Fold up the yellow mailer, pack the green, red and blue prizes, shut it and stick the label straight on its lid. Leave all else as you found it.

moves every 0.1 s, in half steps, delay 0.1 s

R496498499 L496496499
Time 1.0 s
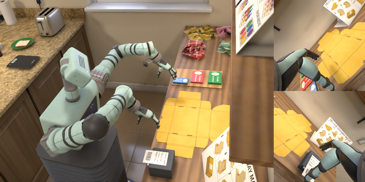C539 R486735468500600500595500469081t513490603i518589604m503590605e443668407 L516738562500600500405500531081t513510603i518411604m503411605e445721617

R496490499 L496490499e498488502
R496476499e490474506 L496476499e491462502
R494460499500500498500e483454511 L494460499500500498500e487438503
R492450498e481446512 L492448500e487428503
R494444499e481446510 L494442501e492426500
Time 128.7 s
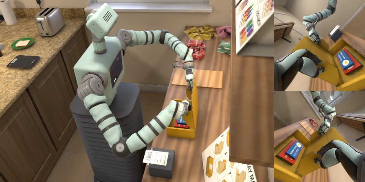C539 R535746493524596516544474586000t512533603i517542604m503543605e455734437 L548747540513596474504526596000t513467603i517458604m504457603e519715641

R477510506497494480500 L477508506493506481500
R479512506495496481500 L479510506493506481500
R479512506495496481500t502522489i498482489 L479510506495506481500
R481514505497494480500 L479512506495506481500
R481514505497494480500 L481512505495506481500i499517490
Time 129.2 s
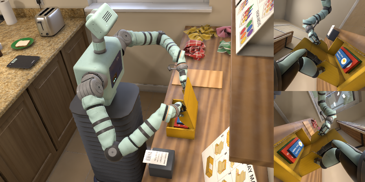C539 R530749494542590514534470589000t512533603i518542604m503544605e446741437 L543749541529590467514530594000t513467603i517458604m504457603e514719646

R481516505495494483500 L481514505495506481500
R483516505495494483500 L483514505495506481500
R483516505495496483500 L483514507497506482500
R483520507495496481500 L483516507497506480500
R479526506491492475500e454536529 L479524508495506474500
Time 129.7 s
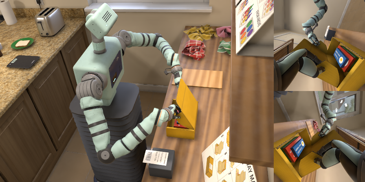C539 R525753494557581512525469592000t512533603i518542604m503544605e436748440 L538753543543582462524530592000t513467603i517457604m504457603e508725650

R474534505490490470500 L475532509493508469500
R475538507489492468500 L475536509491508467500
R479542506490494470500 L479540508491508467500
R483544505492494471500 L483540507493506469500
R487542504492494471500 L485540504494506471500
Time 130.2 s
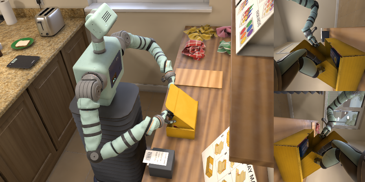C539 R519762496579561510509473596000t512534603i518542604m503544605e417759451 L533763545563561453540527588000t513467603i517457604m504457603e494737655

R488544501488492472500 L487540504494508471500
R492542500486492473500 L491538505496508472500t500480491i499518490m500505498
R496526501491496484500t503521490i498481489 L495524504499504482500
hold
R500502500500500500500
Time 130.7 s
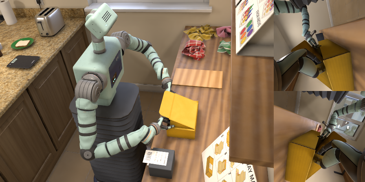C539 R518770496588546510500480598000t511534603i518543604m503544605e410761456 L531770546572546448549520585000t513467603i518457604m503457604e489741656

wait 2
Rt503516493i499485492m501495497 Lt500484494i499514493m501504498
Rt501506498i500495498m500498499 Lt500494498i499505498m500501499
Rt500499500i500501500m500501500 Lt500501500i501500500m500499500
Rt500499500i500501500 Lt500501500i501499500
Rt500498500i500502500m500502500 Lt500502500i501498500m500498500
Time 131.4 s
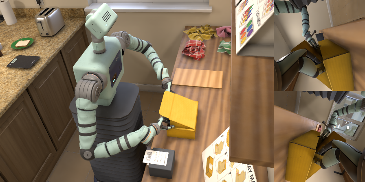C539 R517770496588546510500479598000t511533603i518544605m503545605e410761456 L531770546572546448549520585000t513468603i517456605m503456604e489741656

Rt500498500i500502500m500502500 Lt500502500i500498500m500497500
Rt501494500i500507500m500507500 Lt500505500i500492500m500492500
Rt501487501i500513500m500512500 Lt500513500i500486500m500487501
Rt502484501i500513501m500512500 Lt501515500i500487500m500487501
Rt501491501m500509500 Lt501515501i500491501
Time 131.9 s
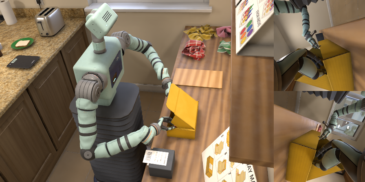C539 R518770496588546510500480598013t512525603i518551605m503552605e410761456 L531770546571547448549520585013t512475603i518449605m503448604e489741656

Rt501498500 Lt501508501m500496501
Rt500502500i500502500 Lt500499501
R494494502501502502500 L494496502501498502500t500495501
R478486504507510517500e486500502 L479488506503490518500t500495500
R460478507513518532500e478498502 L464478512505480534500
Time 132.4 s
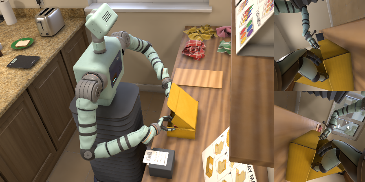C539 R518770496588547509501479598030t513518604i518560605m503561605e410761456 L531770546571547448548521585033t513485605i518440606m503439605e489741656

R455474504517522539500 L460474521505478540500t500498500
R461474494519520540500 L468472527504480543500t500499500
R475472472523508539500 L491472536500492546500
R489468451529496538500 L514472544496504547500e558400550
R498466447529492538500e529446424 L528474542494510545500e571370547
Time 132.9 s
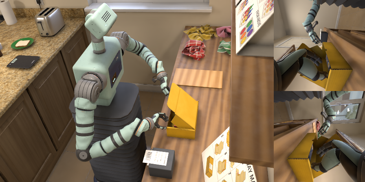C539 R507765494568573507525469592030t513518604i518561605m503561605e407758451 L522765553555573460524532592030t513482605i518440606m503440605e482742660

R503460451527494536500 L538476541495508543500e560380531
R507438465520500534500 L563482532500508537500e546440500
R510412483510504535500 L586492511506512529500
R516396498501508535500 L598500494509514525500
R521392502497510534500 L606506485512514522500
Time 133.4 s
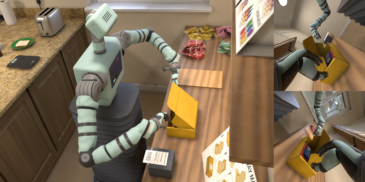C539 R507750483539589524536461585030t513518604i518561605m503561605e418740431 L536761561521588456519540590030t513482605i518440606m503440605e497722663

R525396514495512533500 L604508477513514517500
R524400528496516530500 L595510468513512515500
R525422553498522521500 L568514446509508510500
R528450579499528513500e594462518 L536518420505502505500
R529470596500532506500e600480530 L515522405
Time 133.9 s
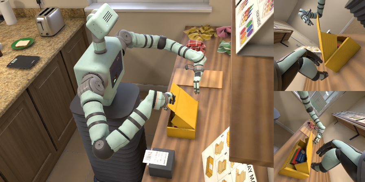C539 R514725490514598516557478579030t513518604i518561605m503561605e442712421 L562765553500593463524536590030t513482605i518440606m503440605e516725638

R529482604501534502500e604486544 L508522400
R529488606500534500500e604488554 L504516426
R529488606499532498500e606482568 L499504467
R524490601503534495500e595486573 L496500495501500498500
R517494591506536492500e576494570
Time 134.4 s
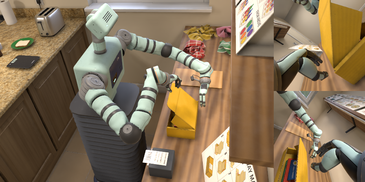C539 R523720516514598510580483558030t513518604i518561605m503561605e471705434 L565770532499594465524535591030t513482605i518440606m503440605e522727619

R506500565512536482500
R495504535516536475500
R487508514519536470500
R483508507520536467500
R483508505521536469500
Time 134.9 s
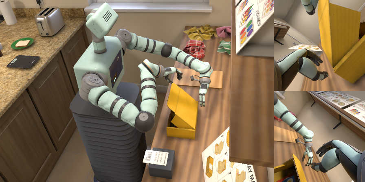C539 R525721531538591513589460520030t513518604i518561605m503561605e483712449 L565770532499594465524534591030t513482605i518440606m503440605e522727619

R483508507519534470500
R483510507518534468500
R485510506518536468500
R487506504513526478500
R490502503506512490500
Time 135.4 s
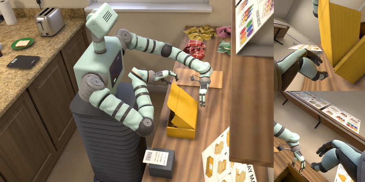C539 R522723532566574512575436483030t513518604i518561605m503561605e481732461 L565770533499594465524534591030t513482605i518440606m503440605e522727619

hold
hold
R496504501499500498500i500499500e505492495 L495498497t500499500i500502500m501501500
R475524509496500485500t500504500i500495500m500495500e498500494 L483512482t500497500m501502500
R458544514490500470500e491512498 L470526467t500492498i500506498m500503499
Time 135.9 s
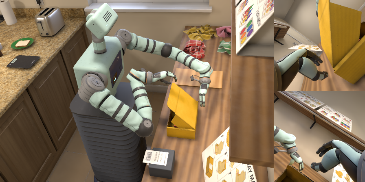C539 R522723532569572511572434480030t513518604i518560605m503561605e481733462 L564770532499594465524534591029t513482605i518440606m503440605e522727619

R469550509489500461500e496502493 L469522469t500498500i500503500m500502500
R492550502489500461500i500498499m500499500e503490489 L475514478t500496499i500503499
R512544497490500463500t501507498i500494498m500498499e501490489 L486506487t501489497i500507498m500504499
R521534494491500469500t500499500i500499500m500500501e498494492 L495500497t500501500i500501500m500501500
R513518496495500483500t500503500i500498500m500498500e498498494 Lt500494499i500504499m500503499
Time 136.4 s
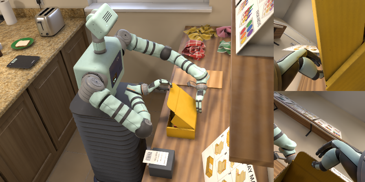C539 R518736533589545505545412487019t513523604i518554605m503556605e480733461 L559776526500594465524534591017t513475603i518446604m504443605e520731616

Rt500507499i500496499m500497499e499500496 Lt501490497i500507498m500504498
Rt500499501i500501501m500500499 Lt500502501i500499501m500500501
Ri500504501m500501500 Lt499507502i500494502
Rm500502501 Li500491503
Li500494501m500499500
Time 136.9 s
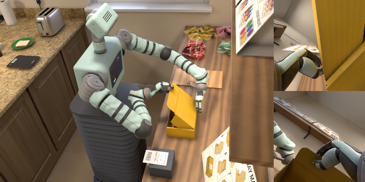C539 R520738533592538504538408489016t513525604i518553605m503555604e479733460 L559776526499594465524534591013t513472603i518448605m503445605e520731616

Rt500505500i500495500m500496500 Li500498500
Rm500495500 Li500501499
Ri500494500m500495500
Rt500505500i500494500m500495500 Li500501500
Rt500504500i500494500m500495500
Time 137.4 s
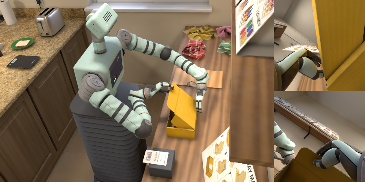C539 R520738533592538504539408489010t513528604i518551606m503551605e479733460 L559776526499594465524534591020t512477604i518444605m503444605e520731616

Rt500504500i500494500m500495500
Rt500504500i500494500m500495500
Rt500505500i500498499m500495500
Rt501510496i499491496m500498498
Rt502521490i499485493m500495496
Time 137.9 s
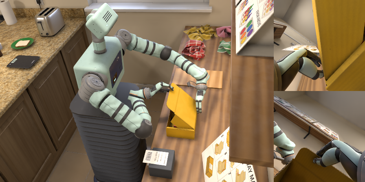C539 R520738533592538504539408489001t513531605i518545606m503544606e479733460 L559776526499594465524534591020t512477604i518444605m503444605e520731616

Rt504530484i498480490m501493495
R499498498499500498500t504530484i499483491m501495497
R496502499498500492500t504531484i500483491m500494497
R488510503495500481500m500493497
R483516505493500475500t503528485i498481490m500492496e490520507
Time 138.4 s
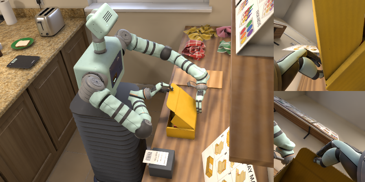C539 R520738533593537504537408490000t513533604i518543605m504543604e479733460 L559776526499594465524534591020t512477604i518444605m503444605e520731616

R483520505493500473500e487524506
R487518504493500473500e487520506
R490516503493498475500e487518504
R494516502493498475500e489516505
R496518501493500475500
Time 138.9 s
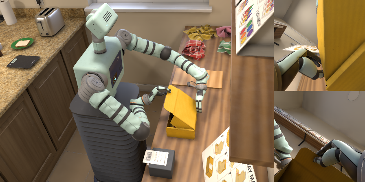C539 R517743534599513502513401496000t513534604i518544606m503543604e475739463 L559776526500594465524534591020t512477604i518444605m503444605e520731616

R500520500494500477500t503528486i498478489m501492496
R505524496492500479500e487518506
R513524494494500487500e485518504
R523522492e493510504 Lt501500500i501500500
R528520490t502524487i498476488m499489495e499502504
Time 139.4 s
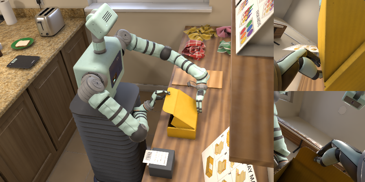C539 R516748534600494502493400502000t514536604i518545606m505545605e472744464 L559776526500594465524534591020t511477604i517444605m503444605e521731615

R533520491500502500500e502500506
R533516491 Lt502500500i502500500
R530514490t503527486i498479489m502488494
R524512489t504529485i498482491m503489495 Lt502501500
Ri498480489m503487494 Li502501500
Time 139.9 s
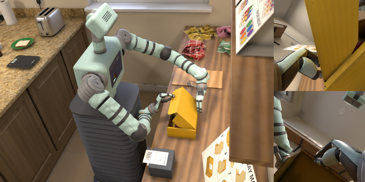C539 R523752533600490502490401502000t512533604i518543606m502548606e472745466 L559775526500594465524534591020t512477604i517444605m503444605e520730615

Lt503501501
hold
Li502500500
R508506498t502517494i498487495m499491497 L492496500503500497500t502499500
R504508501t500502500i500498500m499499500 L491492498510500497500i502500500
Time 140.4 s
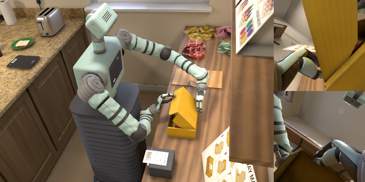C539 R523753532599490502490401502001t513533604i518544606m506549607e472745466 L559775526500594465524534591021t513478605i517445605m503444605e520730615

R505512503501500510500t500499500i501500500m500501500 L493484498517502495500
R506514500502500514500t501500499i501501499m500501499 L493470498523502494500i502500500
R504514499505500517500t501500499i500504500m500500499 L485462500525502493500
R500514500506500521500t501500499i500503500m500500499 L474460503523502494500t500500499e522444504
R498514501507500527500t500495499i500510498m499503498 L464462506519502495500t499500500e518446512
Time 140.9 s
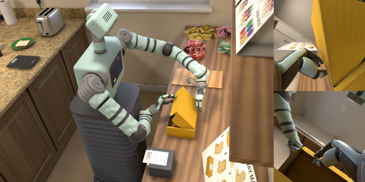C539 R524756532600497502497400501011t513528605i519547607m506555607e471746466 L558771526504598481525517595020t514477605i519445605m503444605e525722615

R496514501509500531500t500489499i500517497m499507498 L458464507515500496500t499500500i500499500
R496514501509500533500t500482499i499520497m499512497 L463472508510500497500
R494510500510500535500i499517499m498514497e499496488 L477488506
R492508500510500537500t500491500i499509501m498513498e501494487 Li501498501
R488508501510500537500i500503501m497509499 L492504500501502502500
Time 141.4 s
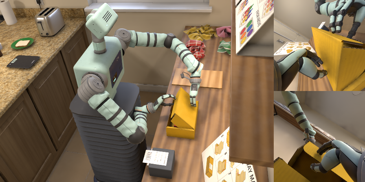C539 R522761533597524503524403493043t513512604i518567605m505569604e469747464 L551763528508599492525505597020t513477605i518445605m503444605e528711619

R486508502510500537500m497506500 L490506501
R486510502510500537500m497502501 L490506501
R484514502510500535500m497501502 L490508501
R484518502508500529500m498500503e491504496 L490508501
R484524502508500521500m498500503e494504500 L490508501i501498500
